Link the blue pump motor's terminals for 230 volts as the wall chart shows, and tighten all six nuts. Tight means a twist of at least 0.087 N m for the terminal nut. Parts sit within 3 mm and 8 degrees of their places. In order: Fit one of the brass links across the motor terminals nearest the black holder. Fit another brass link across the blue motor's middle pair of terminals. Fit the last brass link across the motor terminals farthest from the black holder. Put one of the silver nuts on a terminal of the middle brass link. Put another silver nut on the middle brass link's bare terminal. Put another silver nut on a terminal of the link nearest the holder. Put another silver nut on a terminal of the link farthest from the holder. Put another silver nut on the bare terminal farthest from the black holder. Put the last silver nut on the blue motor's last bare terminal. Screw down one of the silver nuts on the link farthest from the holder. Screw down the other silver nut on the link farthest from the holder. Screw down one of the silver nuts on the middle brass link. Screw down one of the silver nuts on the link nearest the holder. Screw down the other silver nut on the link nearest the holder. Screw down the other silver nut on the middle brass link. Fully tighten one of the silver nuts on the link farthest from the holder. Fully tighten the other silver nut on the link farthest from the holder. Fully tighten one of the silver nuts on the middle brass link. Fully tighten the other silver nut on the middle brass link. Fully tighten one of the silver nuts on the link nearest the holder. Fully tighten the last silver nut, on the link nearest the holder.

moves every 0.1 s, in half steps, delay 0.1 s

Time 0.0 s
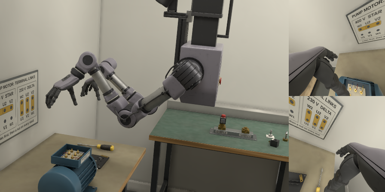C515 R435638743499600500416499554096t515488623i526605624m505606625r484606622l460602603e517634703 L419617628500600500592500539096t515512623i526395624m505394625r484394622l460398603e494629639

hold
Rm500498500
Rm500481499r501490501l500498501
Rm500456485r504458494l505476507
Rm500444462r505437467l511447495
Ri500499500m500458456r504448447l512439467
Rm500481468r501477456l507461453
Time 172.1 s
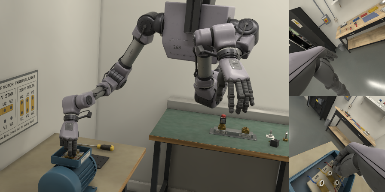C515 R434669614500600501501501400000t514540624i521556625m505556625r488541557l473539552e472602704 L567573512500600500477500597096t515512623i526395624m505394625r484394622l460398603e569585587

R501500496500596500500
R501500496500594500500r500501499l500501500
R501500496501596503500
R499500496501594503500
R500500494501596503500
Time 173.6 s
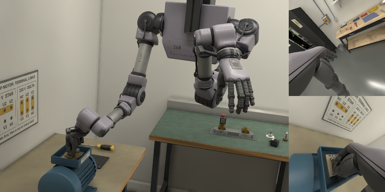C515 R434669613501600499447501585000t515540624i521556625m505555624r488543555l472540551e496609658 L568573512500600500477500597096t515512623i526395624m505394625r484394622l460398603e569585588

R497498503502548501500t501499500m500500499
R499498504502530501500m500501500
R499498502500518500500t500500499i500501500m500501499
Ri500502500m500502500
Rt500499499i500504500m500504500
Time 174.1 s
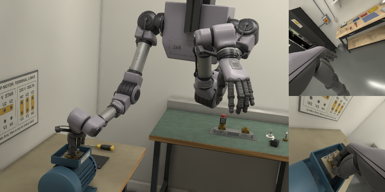C515 R434668613500600499478500597006t515536624i521557625m505556624r488543555l472540551e490605651 L567573512500600500477500597096t515512623i526395624m505394625r484394622l460398603e569585587

Ri500503500m500504500
Rt501499500i500501500
Ri500498500m500503500
hold
R501502503
hold
Rm500502501
Rm500502502
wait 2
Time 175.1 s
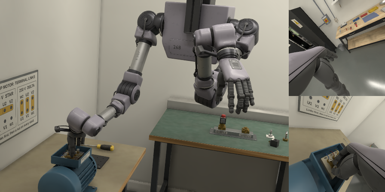C515 R434668613500600500478500597009t516535624i521558625m505559624r488543555l472540551e490605651 L567573512500600500477500597096t515512623i526395624m505394625r484394622l460398603e569585587

R502498501500494500500
R502492501500486500500
R502490501500476500500m500502501
R503490499500464500500m500500501r500500501l500500501
R503494499500448500500t500499500i500501500m500499500r500499505l500499504
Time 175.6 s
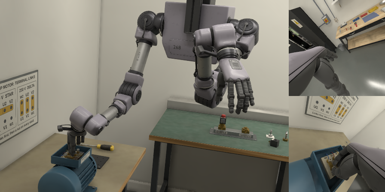C515 R434667613500600500464500593010t516535624i521558625m505561625r488543555l472540551e492607653 L567573512500600500477500597096t515512623i526395624m505394625r484394622l460398603e569585587

R503496499500436500500i500502501m500499500r500497506l500499504
R502500501500420500500t499498501r500497507l500499504
R504500501499406502500r500499505l500499504
R503500503499402502500t500499500i500501500m500501500r500500504
R501500503500402500500l500499503
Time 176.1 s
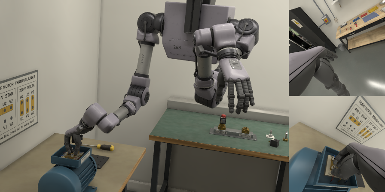C515 R435666613500600500412500547013t515533625i522560626m505560625r489540564l473539557e502612667 L568573512500600500477500597096t515512623i526395624m505394625r484394622l460398603e569585587

R499500502498398499500r500500502l500499502
R499500502498398499500
R499500504498402499500
R497500501498400499500
R497500503498398499500
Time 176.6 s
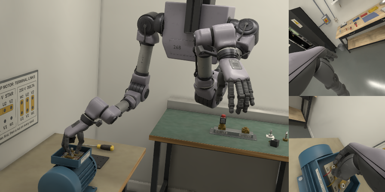C515 R435666614500600501410501456013t515533624i522561625m505561625r489540566l473538560e502613691 L568573512500600500477500597096t515512623i526395624m505394625r484394622l460398603e569585587

R497500501496400499500
R497500501497400497500
R497498501499402497500
R497498501499402497500
R496498499499400497500
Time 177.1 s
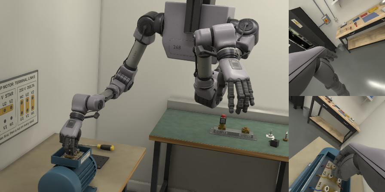C515 R434666615499600501481501402013t515533624i522561625m505561625r489540566l473538560e481605706 L567573512500600500477500597096t515512623i526395624m505394625r484394622l460398603e569585587

R496498499499398497500
R497498497499402496500
R499498497499412496500
R499498496499424497500
R503502499501440498500
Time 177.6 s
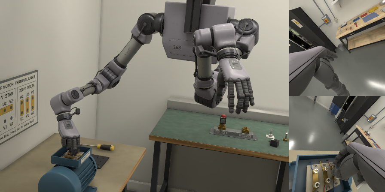C515 R434666614499600499563500422013t515533624i522561625m505561625r489540566l473538560e464599696 L567573512500600500477500597096t515512623i526395624m505394625r484394622l460398603e569585588

R503506499501454498500
R500508500503470499500
R500510500503482499500t500501500i500498500m500498500
R500508500501490498500t500504500i499494500m500495500
R500504500500494500500m500495500
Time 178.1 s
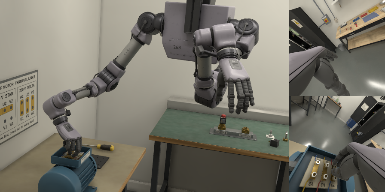C515 R434668614500600500585500447012t515533624i522560626m505560625r489540566l473538560e463600683 L567573512500600500477500597096t515512623i526395624m505394625r484394622l460398603e569585588

Rt500504500i499494500m500495500
R500500500500502500500t500504500i500495500
Rt500503499i500497499m500498499
R499502502500504500500t501511496i500494497m500495497r500501498l500500498
R499502502500510500500t502517493i499491495m500492495r500500497
